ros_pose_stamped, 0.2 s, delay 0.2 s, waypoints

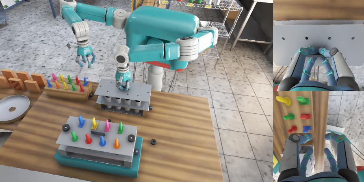R 369 -342 185, 0 0 -100, -84 54 0, 46, tips 0 -30 123, 30 0 123, 0 30 123, -30 0 123. L 422 -79 144, -4 1 -100, 84 -54 -4, 7, tips 0 10 122, 11 0 122, 0 -11 122, -11 0 123. Camera 1059 209 810, -67 -23 -70, -36 93 5
right_pose: {position: {x: 0.3686, y: -0.3424, z: 0.1847}, orientation: {x: 0.479, y: -0.878, z: 0.000, w: 0.002}}
right_gripper: {position: 0.0462}
right_thumb: {thumb_x: 0.0000, thumb_y: -0.0295, thumb_z: 0.1228}
right_index: {index_x: 0.0295, index_y: 0.0000, index_z: 0.1229}
right_middle: {middle_x: 0.0000, middle_y: 0.0301, middle_z: 0.1230}
right_ring: {ring_x: -0.0303, ring_y: 0.0000, ring_z: 0.1229}
left_pose: {position: {x: 0.4221, y: -0.0794, z: 0.1435}, orientation: {x: -0.877, y: -0.479, z: 0.015, w: 0.016}}
left_gripper: {position: 0.0074}
left_thumb: {thumb_x: 0.0000, thumb_y: 0.0098, thumb_z: 0.1223}
left_index: {index_x: 0.0111, index_y: 0.0000, index_z: 0.1219}
left_middle: {middle_x: 0.0000, middle_y: -0.0110, middle_z: 0.1223}
left_ring: {ring_x: -0.0107, ring_y: 0.0000, ring_z: 0.1225}

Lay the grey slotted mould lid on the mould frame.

right_pose: {position: {x: 0.3686, y: -0.3422, z: 0.1851}, orientation: {x: 0.480, y: -0.877, z: -0.001, w: 0.001}}
right_gripper: {position: 0.0458}
right_thumb: {thumb_x: 0.0000, thumb_y: -0.0288, thumb_z: 0.1227}
right_index: {index_x: 0.0299, index_y: 0.0000, index_z: 0.1230}
right_middle: {middle_x: 0.0000, middle_y: 0.0298, middle_z: 0.1230}
right_ring: {ring_x: -0.0304, ring_y: 0.0000, ring_z: 0.1229}
left_pose: {position: {x: 0.4222, y: -0.0773, z: 0.1358}, orientation: {x: -0.875, y: -0.483, z: 0.017, w: 0.016}}
left_gripper: {position: 0.0000}
left_thumb: {thumb_x: 0.0000, thumb_y: -0.0162, thumb_z: 0.1033}
left_index: {index_x: -0.0269, index_y: -0.0010, index_z: 0.0829}
left_middle: {middle_x: -0.0010, middle_y: 0.0280, middle_z: 0.0793}
left_ring: {ring_x: 0.0293, ring_y: -0.0010, ring_z: 0.0805}
